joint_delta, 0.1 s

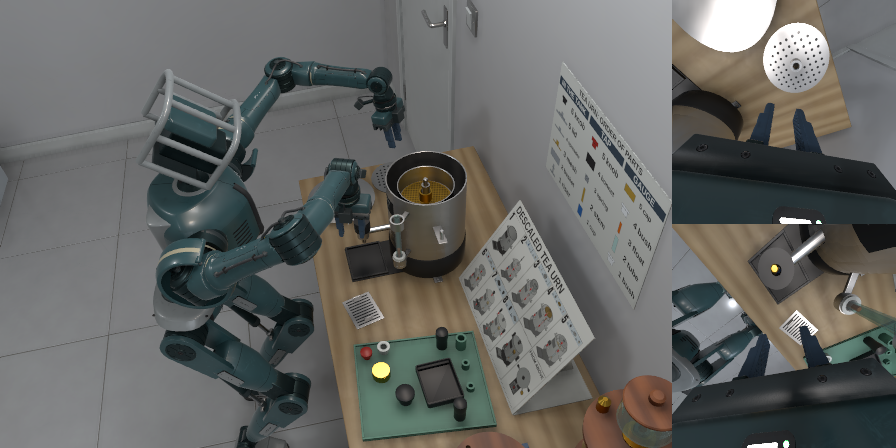R joints 124 12 -111 100 -58 74 -3, 391 5 211, 0 0 -100, 98 -17 0, 43. L joints 112 64 -112 84 102 -80 -14, 516 408 176, 15 -9 -98, 53 85 1, 28. Torso joints 333. Base. Camera 518 -1146 1432, -10 69 -71, 99 2 -11

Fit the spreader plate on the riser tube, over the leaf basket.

R513564490573485492506500 L462513495507485540498516 B500500500
